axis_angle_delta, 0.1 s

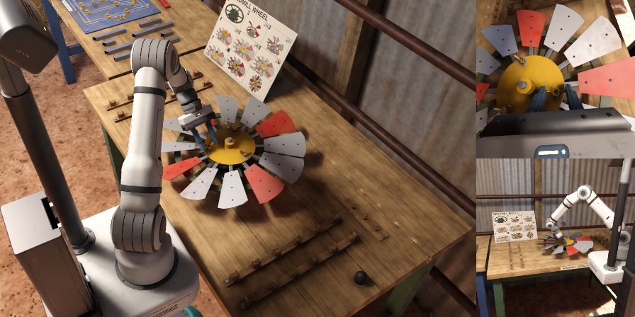R 414 317 104, 11 -60 -79, -99 -5 -10, 38. Base. Camera -79 -660 1202, 36 58 -73, 86 -51 2

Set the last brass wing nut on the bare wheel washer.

position: 0.0 0.0 -0.3; gripper: 2.9
base: 0.0 0.0 0.0
